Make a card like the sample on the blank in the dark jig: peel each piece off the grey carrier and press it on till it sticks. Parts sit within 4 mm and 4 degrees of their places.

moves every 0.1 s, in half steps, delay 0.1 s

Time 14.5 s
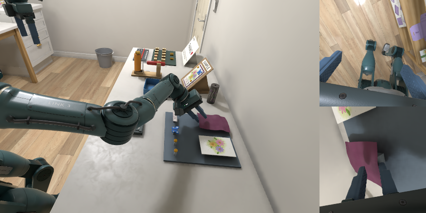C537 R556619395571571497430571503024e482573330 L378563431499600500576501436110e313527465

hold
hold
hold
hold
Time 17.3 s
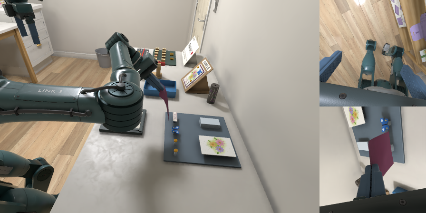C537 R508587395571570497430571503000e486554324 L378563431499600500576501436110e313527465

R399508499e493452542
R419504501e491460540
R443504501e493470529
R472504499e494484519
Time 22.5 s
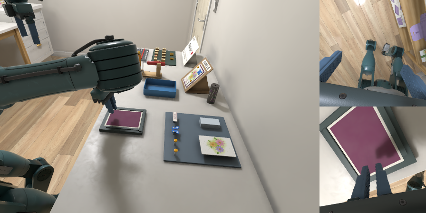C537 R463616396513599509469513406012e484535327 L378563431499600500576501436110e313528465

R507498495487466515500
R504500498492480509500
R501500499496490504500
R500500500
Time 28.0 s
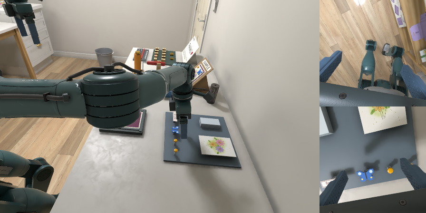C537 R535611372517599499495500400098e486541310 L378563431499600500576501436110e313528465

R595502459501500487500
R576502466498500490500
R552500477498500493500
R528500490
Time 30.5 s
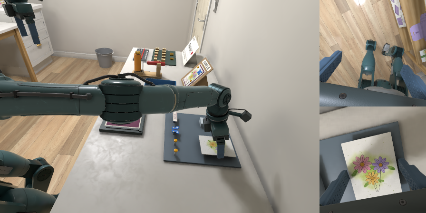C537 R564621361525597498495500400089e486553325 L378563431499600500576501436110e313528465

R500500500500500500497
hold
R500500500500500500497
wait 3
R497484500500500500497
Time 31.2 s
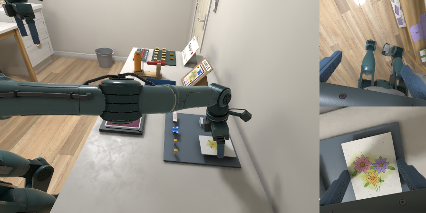C537 R564621361525597498495500400087e486553325 L378563431499600500576501436110e313528465

R492468503
R471462512
R446470519
R421484526
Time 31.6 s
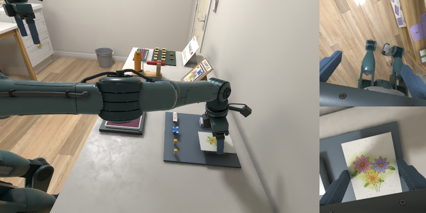C537 R561616362526597499495500400087e486548321 L378563431499600500576501436110e313528465

R406500531
R399508536e497478468
R399510536e496480478
R397510537
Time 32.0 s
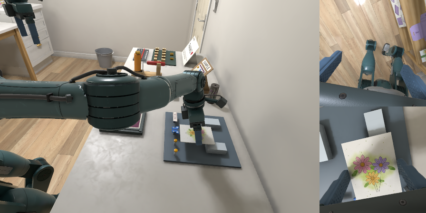C537 R542614369526597498495500400087e486542311 L378563431499600500576501436110e313528465

R396512536
R397512535500500500500
R400510534e500504503
R399508536501500501500e502508513
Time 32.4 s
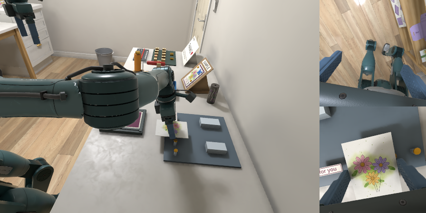C537 R520617376526596498495499400087e485540309 L378563431499600500576501436110e313527465

R399510536e503506524
R399510536e502496534
R399510536e501494541
R399508536e499494552
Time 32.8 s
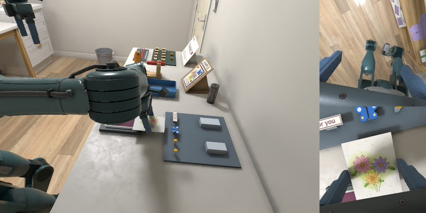C537 R499619384526597498495500400087e486541314 L378563431499600500576501436110e313527465

R400510534
R400510534
R404510533
R424508526
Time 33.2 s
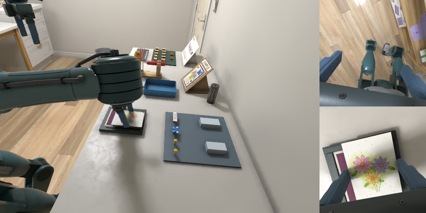C537 R477621392526596498495500400087e485541327 L378563431499600500576501436110e313528465

R450504517
R475502510
hold
R500500500
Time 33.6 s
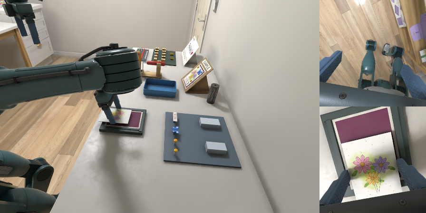C537 R465622396526597498495500400087e484541335 L378563431499600500576501436110e313528465

hold
R501500499
R514500499
R527502500500498500500
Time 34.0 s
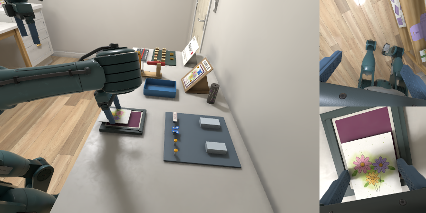C537 R465622396526597498495500400087e484541335 L378563431499600500576501436110e313528465

R534502498
R537502498
R531502498
R523504499
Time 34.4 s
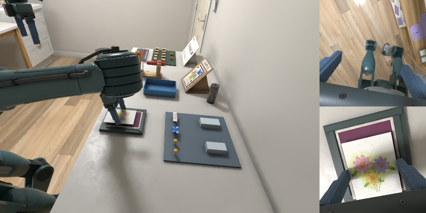C537 R472622396526597498495500400087e485542332 L378563431499600500576501436110e313528465

R511508499
R506510500
hold
R500502500
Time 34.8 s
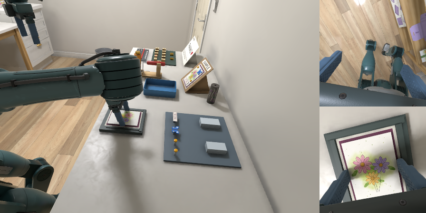C537 R475624395526597498495500400087e485543331 L378563431499600500576501436110e313528465

hold
R500502500
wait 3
R500500500
hold
hold
R500500500500500500503
hold
R500496500
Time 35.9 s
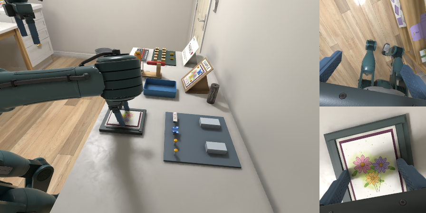C537 R475624395526597499495500400088e485543331 L378563431499600500576501436110e313528465

R500488500e497486503
R500484500e499486499
hold
hold
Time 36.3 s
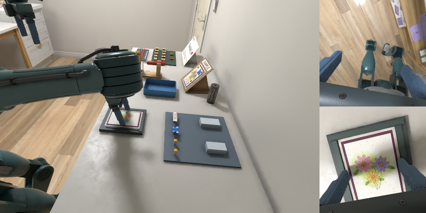C537 R475622395526597499495500400090e485541331 L378563431499600500576501436110e313527465

hold
hold
R500502500501500514476
R497504500500500530500
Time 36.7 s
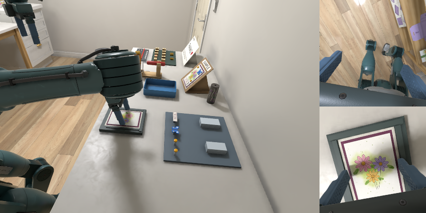C537 R475622395525597499496500400090e485541331 L378563431499600500576501436110e313528465

R497504500501500535500
R496504499501500533500
R497506500501500520500
R500508500
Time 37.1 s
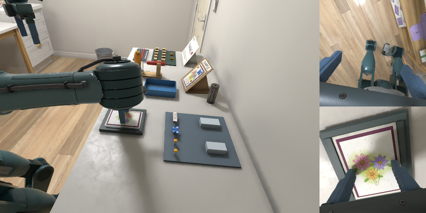C537 R474622395501600500496500400066e486544326 L378563431499600500576501436110e313528465

R500510500
R500510500
R500508500
hold
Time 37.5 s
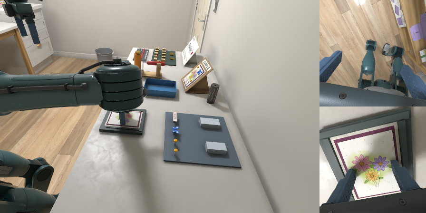C537 R474624395500600500496500400066e486545325 L378563431500600500576501436110e313528465

hold
R500494500
R500480500
R511466502
R526460501
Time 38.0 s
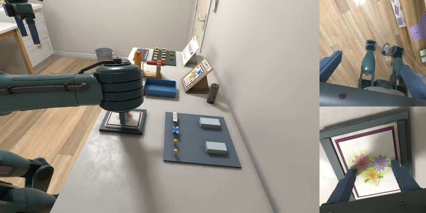C537 R474622395500600500496500400066e486544325 L378563431499600500576501436110e313528465

R551456505
R576454508
R591470509
R600490508
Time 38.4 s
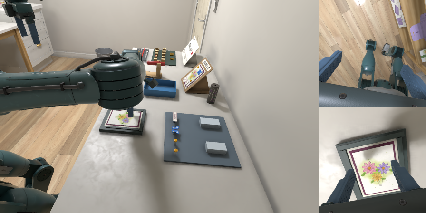C537 R485613396500600500496500400066e486542323 L378563431499600500576501436110e313528465

R604504509
R604508512e496506534
R603508511
R597508508
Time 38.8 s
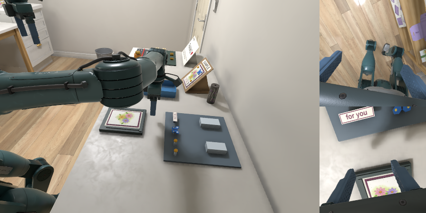C537 R506612398499600500496500400066e485543328 L378563431499600500576501436110e313528465

R577508507
R553506507
R526502504
hold
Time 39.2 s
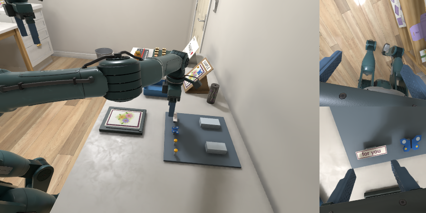C537 R523613400499600500496500400066e484546337 L378563431499600500576501436110e313528465

R503500500
hold
hold
R507512498500502500506
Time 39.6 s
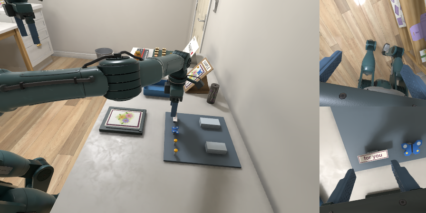C537 R524613400500600500496500400066e484547337 L378563431499600500576501436110e313528465

R515524495
R515528495
R511526496
R505522497
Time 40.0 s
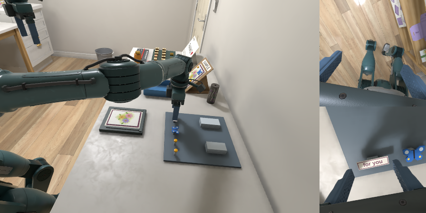C537 R526617399500600500495500400072e484549339 L378563431499600500576501436110e313528465

R501520499500502500500
R501512499
hold
hold
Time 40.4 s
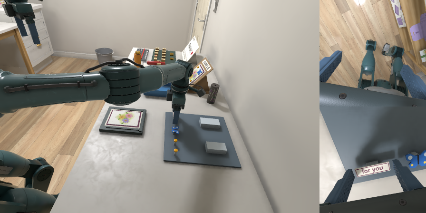C537 R527621399500600500494500400072e483551339 L378563431499600500576501436110e313528465

hold
R500500500500500500497
hold
R500500500500500500497
hold
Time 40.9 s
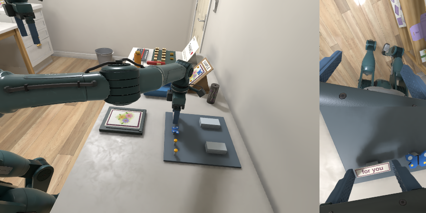C537 R527621399500600500494500400069e483551339 L378563431499600500576501436110e313528465

R500500500500500500497
hold
R500500500500500500497
hold
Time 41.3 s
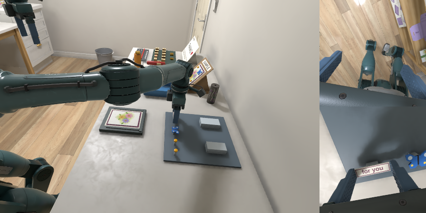C537 R527621399500600500494500400063e483551339 L378563431499600500576501436110e313528465

R500500500500500500497
hold
hold
R500500500500500500497
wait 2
R497484500
R492470501
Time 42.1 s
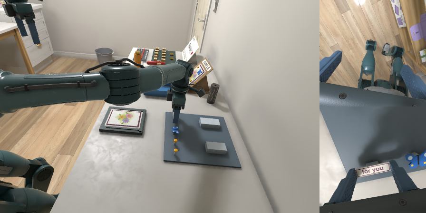C537 R527621399500600500494500400061e483551339 L378563431499600500576501436110e313528465

R472462499
R448468499
R423482496
R406500494
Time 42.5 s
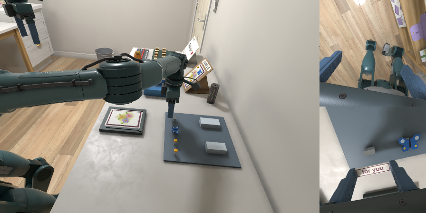C537 R519614399500600500494500400061e485547334 L378563431499600500576501436110e313528465

R398508495
R396510496499498501500e501484474
R396508496
R396508496
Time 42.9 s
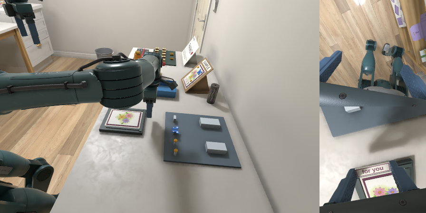C537 R498615397500600500495500400061e486543326 L378563431499600500576501436110e313528465

R396508496
R396510496501500501500
R398510498
R405508496
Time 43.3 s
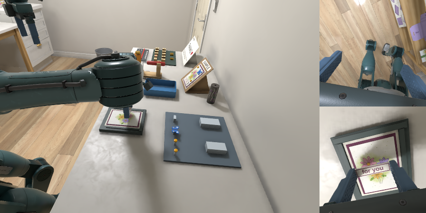C537 R475617397500600500495500400061e486542325 L378563431499600500576501436110e313528465

R425506497499498501500
R449504497
R473502497
hold
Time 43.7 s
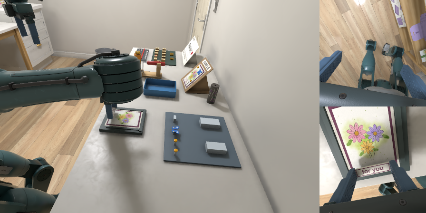C537 R461619396500600499496499400061e485542329 L378563431499600500576501436110e313528465

hold
R501500501
hold
hold
R506510500
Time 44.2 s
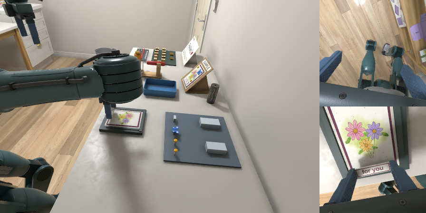C537 R461619396500600500496500400061e485542329 L378563431499600500576501436110e313528465

R510518498
R510520498
R506516500e499498504
R503512500e499498504
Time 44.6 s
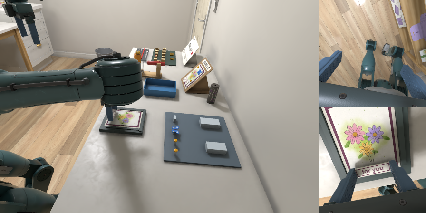C537 R462621396500600500496500400061e485544329 L378563431499600500576501436110e313528465

R501508501
R500506500
hold
hold
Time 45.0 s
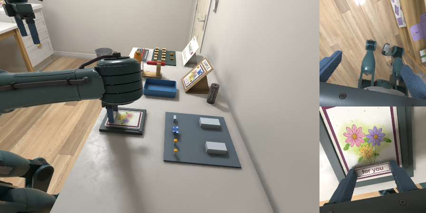C537 R463623396500600500496500400061e485544329 L378563431499600500576501436110e313528465

hold
R500500500500502500506
hold
hold
hold
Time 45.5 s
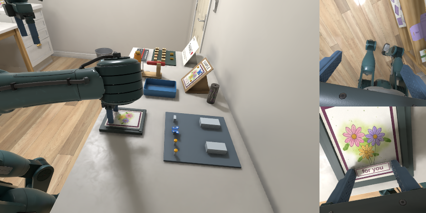C537 R462624396500600500495500400067e485544329 L378563431499600500576501436110e313528465

R500496500
R500486500
R500484500
R500490500
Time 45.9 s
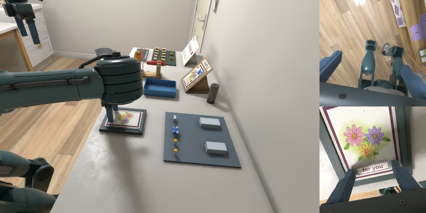C537 R462622396500600500495500400067e485543329 L378563431499600500576501436110e313528465

hold
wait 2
R500502500500500500479
R500504500
R500506500
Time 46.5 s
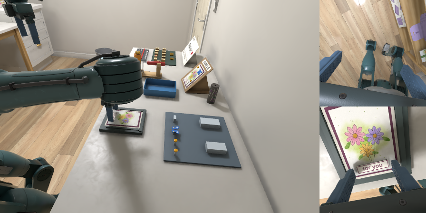C537 R462621396500600500495500400067e485543329 L378563431499600500576501436110e313528465

R500508500
R500512500
R500512500
hold
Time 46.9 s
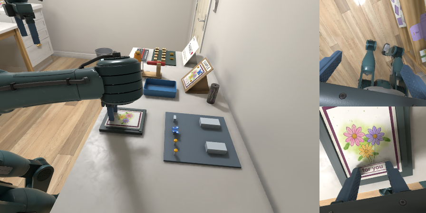C537 R462623396500600500495500400046e485544329 L378563431499600500576501436110e313528465

hold
hold
R501494499
R501480499
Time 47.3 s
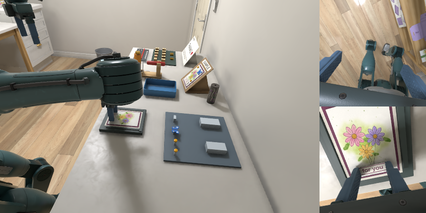C537 R462623396500600500495500400046e485544329 L378563431499600500576501436110e313528465

R513466498
R528460493
R554456487
R578458478
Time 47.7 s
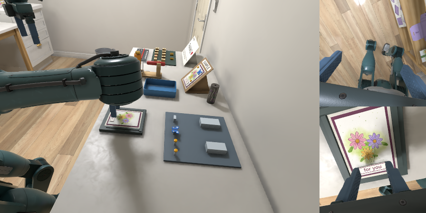C537 R467616395500600500495500400046e485541326 L378563431499600500576501436110e313528465

R592472475
R599492473e501498463
R605504472
R605506472
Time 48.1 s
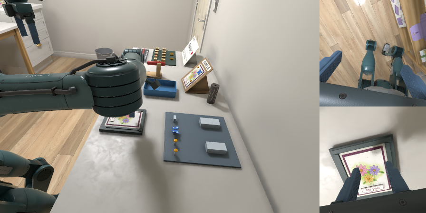C537 R487611389500600500495500400046e486540317 L378563431500600500576501436110e313528465

R603508471
R603506471
R602506473
R596506473
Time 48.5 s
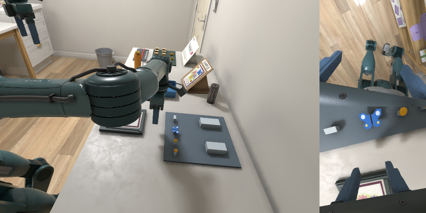C537 R509612383499600500495500400046e486543313 L378563431499600500576501436110e313528465

R577504480
R552502487
R527502494
hold
